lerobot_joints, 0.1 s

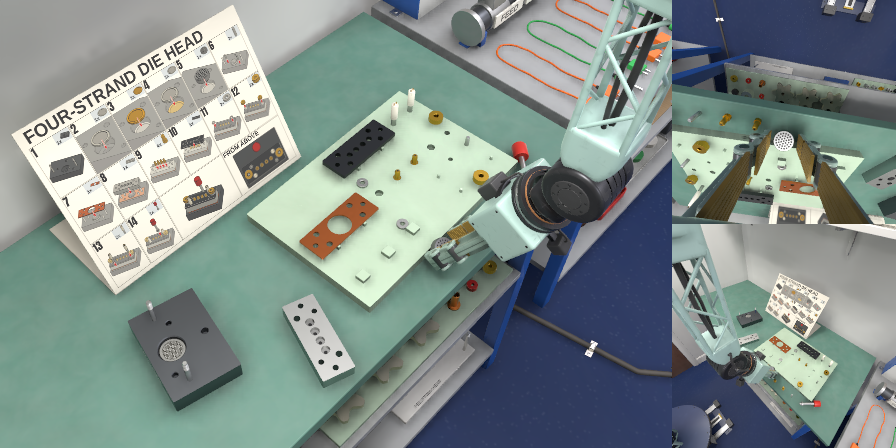R joints 32 45 134 -35 -28 1, 659 -283 38, 49 2 -87, -4 100 0, 52. Torso joints 148. Camera 294 377 1041, 42 -44 -79, -72 -69 0
{"j1.pos": 31.9, "j2.pos": 45.1, "j3.pos": 133.7, "j4.pos": -35.3, "j5.pos": -28.2, "j6.pos": 1.3, "grip.pos": 29, "t1.pos": 147.7}

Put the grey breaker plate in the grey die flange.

{"j1.pos": 31.9, "j2.pos": 45.3, "j3.pos": 133.7, "j4.pos": -34.9, "j5.pos": -28.4, "j6.pos": 1.0, "grip.pos": 29, "t1.pos": 147.8}
